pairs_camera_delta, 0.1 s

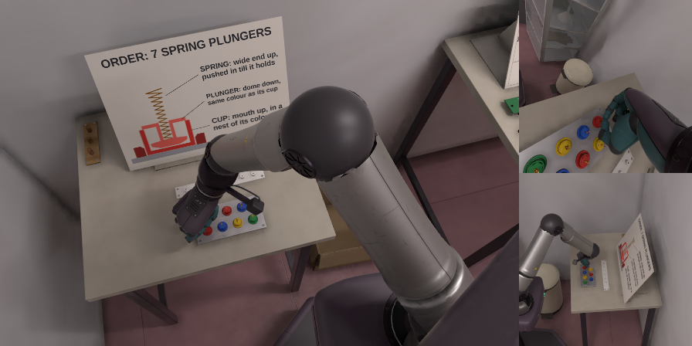R -126 124 923, 1 34 94, -69 68 -24, 0, tips 17 37 107, 19 52 108, 7 43 71, -10 41 63, -22 40 57. Base. Camera 898, -2 -47 -88

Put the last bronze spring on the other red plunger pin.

position x=+1 y=-2 z=-2 rotation rx=-0.3 ry=+0.0 rz=+0.0 thumb thumb_x=+0 thumb_y=+1 thumb_z=-1 index index_x=+0 index_y=-1 index_z=+0 middle middle_x=+0 middle_y=+0 middle_z=+0 ring ring_x=+0 ring_y=+0 ring_z=+1 little little_x=+1 little_y=+0 little_z=+1 | base forward=+0 left=+0 turn_left=+0.0
